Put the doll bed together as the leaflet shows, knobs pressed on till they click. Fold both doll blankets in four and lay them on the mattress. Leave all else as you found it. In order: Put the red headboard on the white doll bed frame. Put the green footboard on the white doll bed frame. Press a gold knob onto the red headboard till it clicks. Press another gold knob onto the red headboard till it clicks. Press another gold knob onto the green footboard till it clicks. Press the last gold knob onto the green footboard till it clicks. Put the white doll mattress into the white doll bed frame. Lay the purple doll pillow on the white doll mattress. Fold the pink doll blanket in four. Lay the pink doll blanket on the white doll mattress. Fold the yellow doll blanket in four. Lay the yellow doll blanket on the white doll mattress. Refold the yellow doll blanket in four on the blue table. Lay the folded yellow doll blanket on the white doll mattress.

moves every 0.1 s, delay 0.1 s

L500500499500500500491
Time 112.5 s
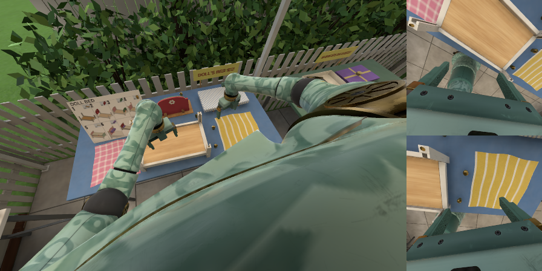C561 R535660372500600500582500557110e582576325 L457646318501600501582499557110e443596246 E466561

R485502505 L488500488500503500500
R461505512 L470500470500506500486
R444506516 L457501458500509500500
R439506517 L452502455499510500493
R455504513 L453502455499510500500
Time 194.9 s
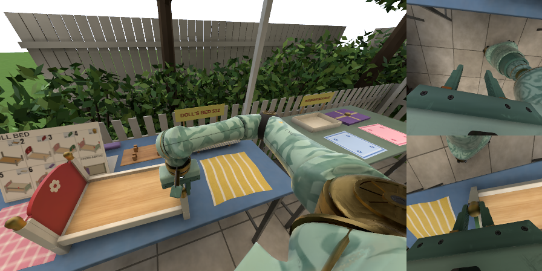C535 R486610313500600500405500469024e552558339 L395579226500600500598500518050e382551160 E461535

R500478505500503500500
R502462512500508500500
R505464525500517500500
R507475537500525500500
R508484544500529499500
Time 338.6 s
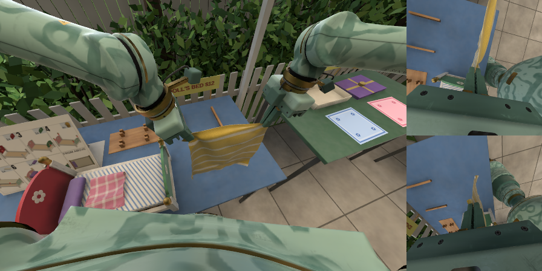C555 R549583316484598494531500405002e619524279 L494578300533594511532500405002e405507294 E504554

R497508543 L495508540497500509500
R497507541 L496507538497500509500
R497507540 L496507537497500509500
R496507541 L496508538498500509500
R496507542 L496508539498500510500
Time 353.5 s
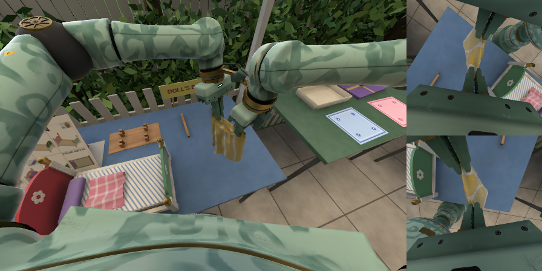C555 R529586310490599510571500570003e605526290 L515585325523595477429500430004e435528310 E504554

R477450497500475499500 L467450483500475500500
R471450496500476500500 L463449481499476500500
R468451495500477500500 L461450480499476500500e456463468
R467451495500477500500 L461450479499476500500e459465463
R469454495500478500500 L464454480498478500500e464471463
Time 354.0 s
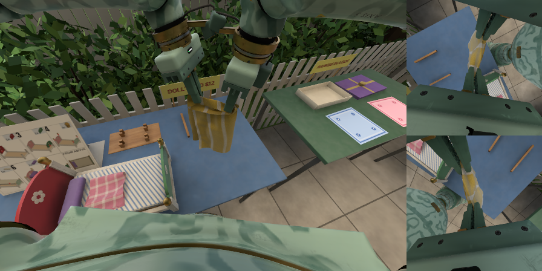C555 R516559309488599505532500595003e593512292 L498558315531595491468501405004e412508298 E504554

R480472497500486500500 L478472487499487500500e479485477
R493491499 L492491495499495501500
hold
L502500501
R501500500
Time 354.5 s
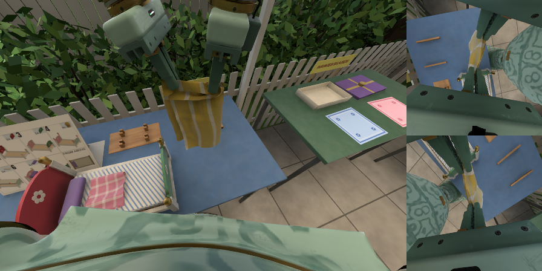C555 R507546307487599502511500599003e584505293 L488546310532595497489500401004e402500287 E504554

R500499499500500500500
R500500499 L498499498
L499499499
R501500500
hold
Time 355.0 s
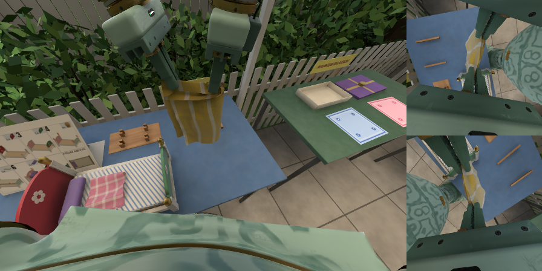C555 R508547308487599502512500599003e584506293 L488546310532595496489500401004e402500287 E504554

hold
hold
hold
B496503507
B488507519
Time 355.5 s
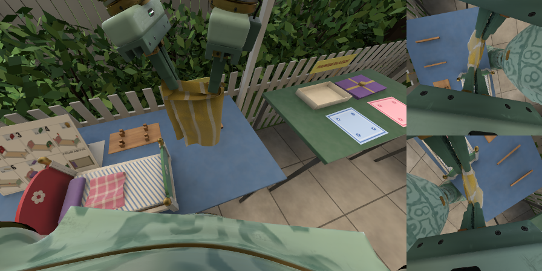C555 R507546308487599502512500599003e584506293 L488546310532595496489500401004e402500287 E504554

B480512531
B473517542
B467520550
B463521556
B461522560
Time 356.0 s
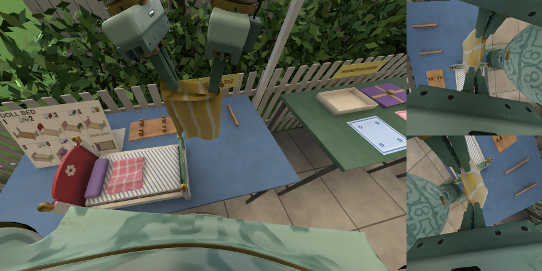C555 R507546308487599501512500599003e584506293 L488546309532595496489500401004e402500287 E504554

B461522559
B464521555
B468519549
B474516540
L502500501 B482512529
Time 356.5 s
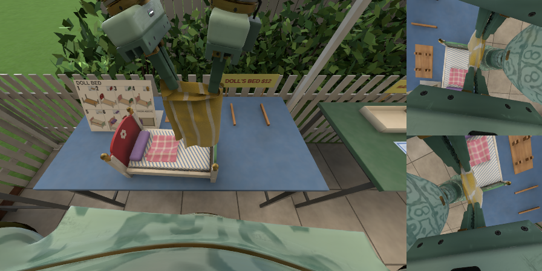C555 R508546308487599502512500599003e585506293 L488546310532595496489500401004e402500288 E504554

B490506516
hold
hold
hold
hold
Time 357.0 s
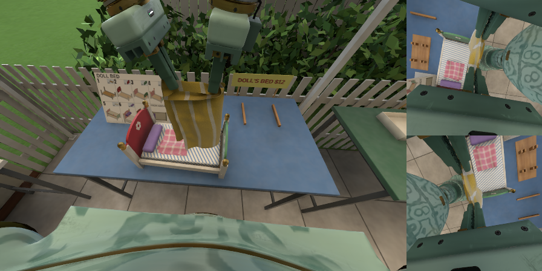C555 R507546308487599502512500599003e584506293 L488546310532595496489500401004e402500287 E504554

hold
hold
hold
R501500500
hold
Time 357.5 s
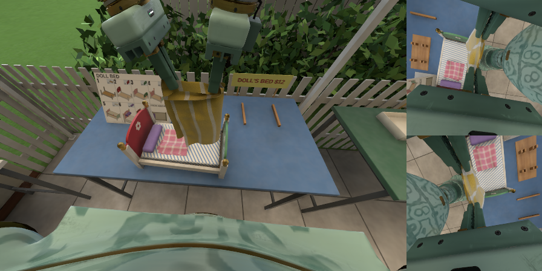C555 R507546308487599502512500599003e584506293 L487546310532595496489500401004e401500287 E504554

hold
hold
hold
hold
hold
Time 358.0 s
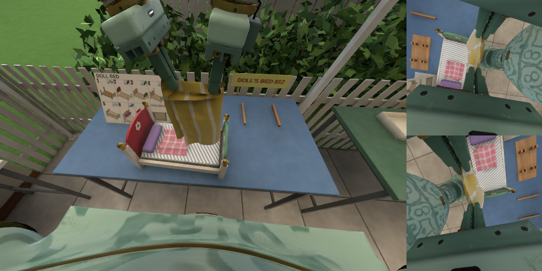C555 R507547308487599502512500599003e584506293 L487546310532595496489500401004e401500287 E504554

hold
hold
hold
hold
hold
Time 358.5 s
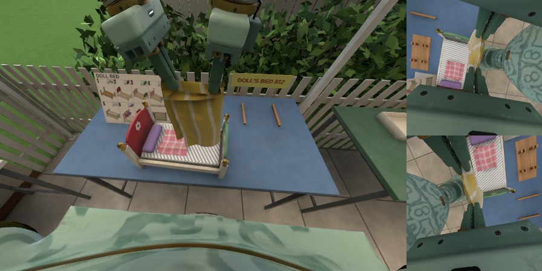C555 R507547308487599502512500599003e584506293 L487546310532595496489500401004e402500287 E504554

hold
hold
hold
hold
R500521492497500500500 L500521492497500500500
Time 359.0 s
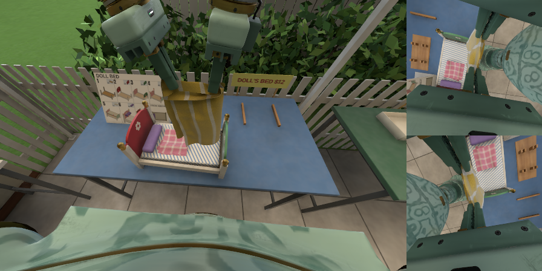C555 R507547308487599502512500599003e584506293 L487546310532595496489500401004e402500287 E504554

R499542484493501501500 L499542484493501501500
R499550481492501501500 L499550482492501501500
R499549481492500501500 L499550482492501501500
R499549481491501501500 L499550481491501501500e499523511
R500549482492501501500 L499549483492501501500
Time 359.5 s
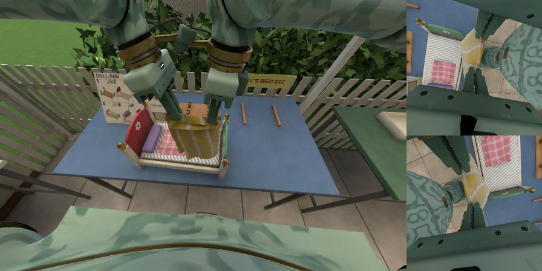C555 R507567300486599491513511599003e586518297 L487566302531594485488489401004e400510292 E504554

R500547488495500501500 L499547489495500501500
R500545494497500501500 L499545495497500501500
R501543500e500535502 L499543500
R502540506e501533500 L500540506501500500500
R503531519503500500500e500524499 L502531518503500500500
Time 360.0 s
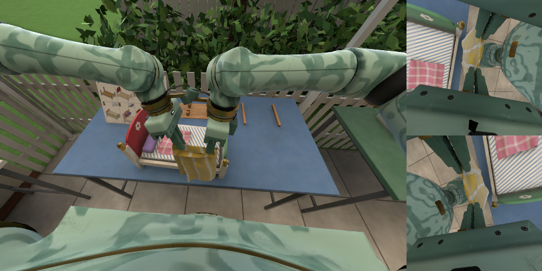C555 R507592295485597482513520597003e587537299 L487591298530592476487479403004e401523298 E504554

R504522531506500499500e499515499 L503522530505500499500
R506514538507500499500e498509500 L504514538507500499500
R506507541507500499500e498506500 L504507542507499499500
R506504543507500499500 L505504543507499500500
R506504543507500499500 L505504543507500500500
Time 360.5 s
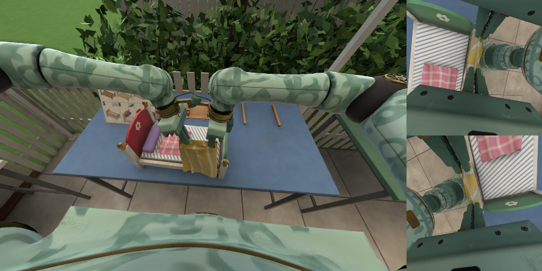C555 R509604311485598490513512598003e587546299 L489603313531594484487487402004e405531301 E504554

R507504541506500499500 L504504542506500499500
R506504540505500499500 L504504540505499499500
R506504540504500499500 L504504539504499500500
R506504539 L504504539503500500500e519506508
R506505538503500500500 L504505539504500500500e519505507
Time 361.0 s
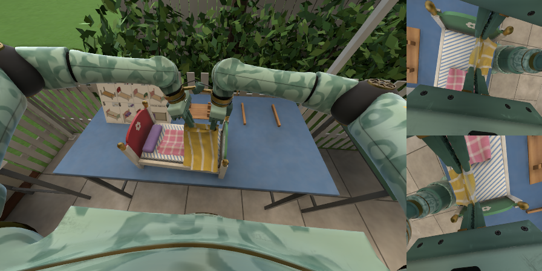C555 R511607333486599498513504599003e582549300 L492607335532594492487496401004e413536305 E504554

R506507538504500499500 L503507538504500500500
R505510535506500499500 L503510536505499500500
R505513532507500499500 L502513533507499500500
R505516529508500499500 L502516529508500499500
R505516525508501499500 L502517525507500499500
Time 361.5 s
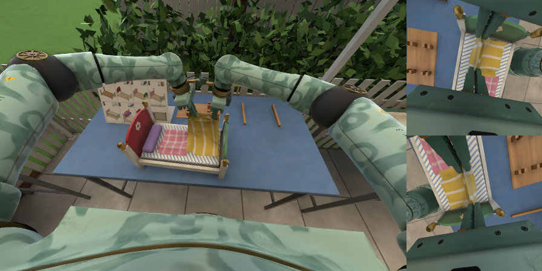C555 R513613352487599504513497599003e574553301 L494612354532595498487503401004e423542309 E504554

R503510516 L501510516505499500500
L500502507
R501499501
R501498500501500499500
R501498501
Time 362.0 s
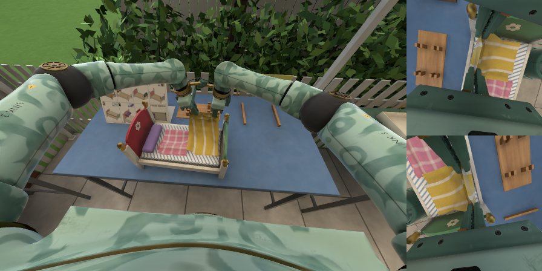C555 R514618359488599511514491599003e570556301 L495617361533594504487509401004e427546309 E504554

hold
hold
hold
R503501483495500501500 L500501483495500501500
R504506466490500501500 L502506467491500501500
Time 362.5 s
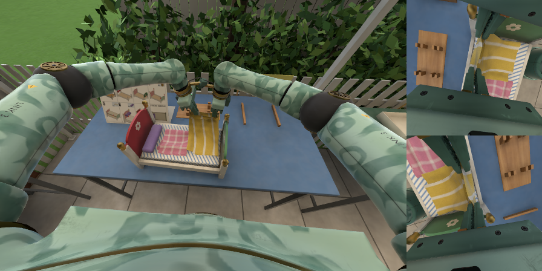C555 R514618359488599511514490599003e570556301 L495617361533594504487509401004e427546309 E504554

R503514463 L501514464493500501500e491501498
R501522467497500500500 L498523467e489504497
R499528469 L496528470
R498531472 L495531472
R498531477 L496531476
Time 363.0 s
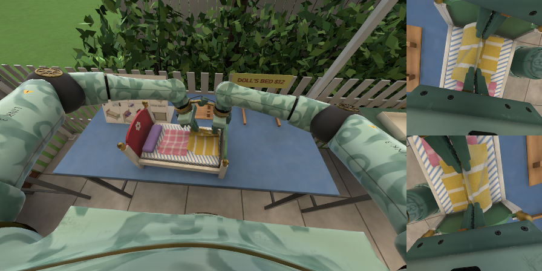C555 R515630340487599502514500599003e579562298 L495629342532594496486500401004e422549308 E504554

R499529482 L497529481
R500527488 L497527488
R500524495 L498524495
R501520501 L499520501
R502515504500500500513 L499516504500500501512
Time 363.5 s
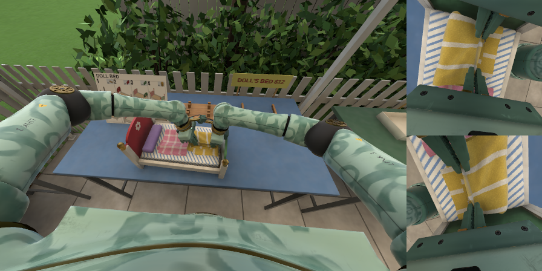C555 R514645333487599502514500599003e580572294 L494644335533594495486500401004e421557306 E504554

R502508502 L499510501
R501502498501500499511 L499503498500500500514
R500501496 L499501495
R500501495500500500511 L499501494500500500512e498496501
R500501494 L499501493
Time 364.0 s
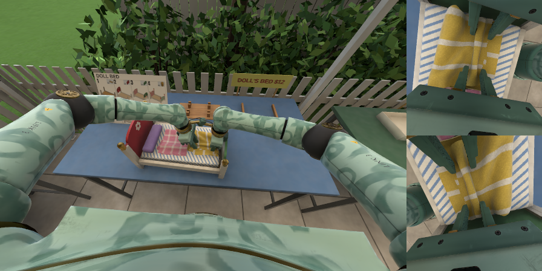C555 R514648333487599502514500599038e579574293 L494647335532594495486500401038e421560305 E504554

R500501493500500500511 L499502493500500500511
R499501493 L499501493
R499501493500500500511 L499501493500500500511
R499501493 L499501493
R500501494 L499501494
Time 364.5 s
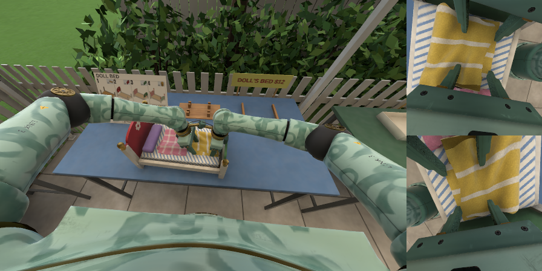C555 R513648330487599503514499599059e581574293 L494647332533594496486501401060e420559305 E504554

R500501496
R500497498 L499498498
R500484499e503488505 L499484498
R500469500 L500469499
R500462500 L501462500
